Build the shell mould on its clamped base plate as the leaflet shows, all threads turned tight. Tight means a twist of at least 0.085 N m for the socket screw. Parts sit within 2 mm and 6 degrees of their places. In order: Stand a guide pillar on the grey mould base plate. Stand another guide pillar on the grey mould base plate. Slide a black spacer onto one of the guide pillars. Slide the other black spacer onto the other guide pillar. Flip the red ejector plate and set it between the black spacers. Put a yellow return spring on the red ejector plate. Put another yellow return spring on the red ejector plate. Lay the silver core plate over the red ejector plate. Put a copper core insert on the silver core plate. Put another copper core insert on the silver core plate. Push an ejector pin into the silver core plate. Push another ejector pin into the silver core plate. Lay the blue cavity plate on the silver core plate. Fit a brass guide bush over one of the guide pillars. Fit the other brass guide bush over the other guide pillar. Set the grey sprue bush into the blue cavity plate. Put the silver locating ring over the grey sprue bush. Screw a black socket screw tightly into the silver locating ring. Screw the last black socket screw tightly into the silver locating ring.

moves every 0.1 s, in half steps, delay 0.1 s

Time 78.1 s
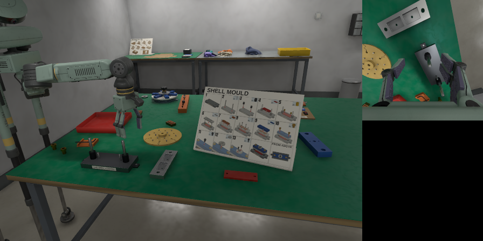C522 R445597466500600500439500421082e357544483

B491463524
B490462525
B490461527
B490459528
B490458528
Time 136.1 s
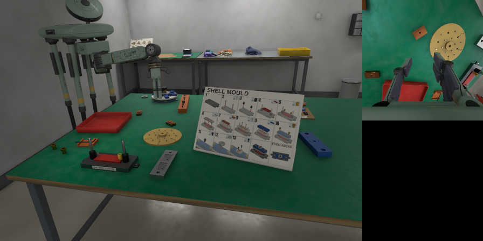C522 R463594577503598479514479403050e379550624

B485543500
B485543500
B485542499
B486540499
B486539499
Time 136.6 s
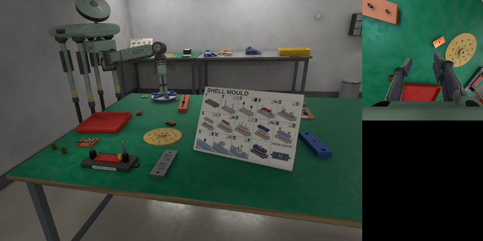C522 R470594601503598479514479403050e386550647

B486538500
B486537500
B488535500
B489533499
B489532499
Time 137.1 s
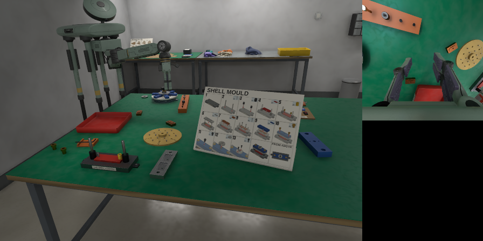C522 R475594622503598479514479403050e391550668

B489530500
B490528500
B491525500
B491524499
B492521500
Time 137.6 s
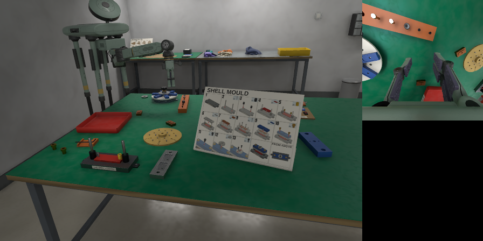C522 R480594637503598479514479403050e396550685

B493520500
B494517500
B495515499
B496512500
B496510500
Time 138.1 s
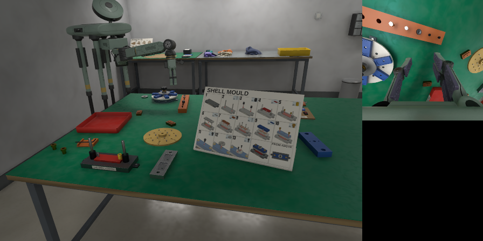C522 R482594648503598479514479403050e398550695

B497507500
B498504500
hold
B501501500
B502503499
